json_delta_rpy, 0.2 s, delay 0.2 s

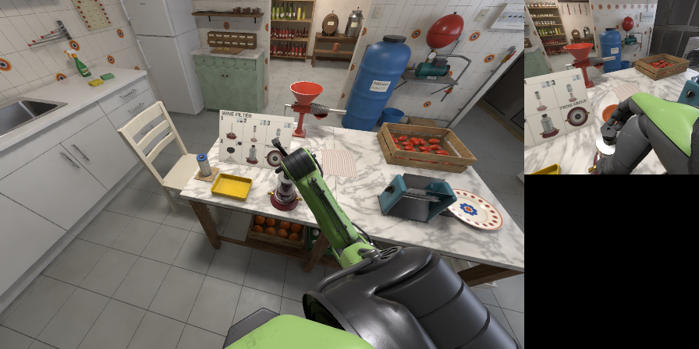R 511 -321 1090, 53 19 -83, 22 -97 -8, 55, tips 15 12 124, 24 82 125, 6 82 125, -10 40 66. Base. Camera 121 -35 1566, 61 -30 -74, -44 -90 0

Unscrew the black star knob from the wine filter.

{"arm": {"position": {"x": 9.3, "y": -17.7, "z": -5.5}, "rotation": {"roll": -2.1, "pitch": 4.6, "yaw": 1.9}}}
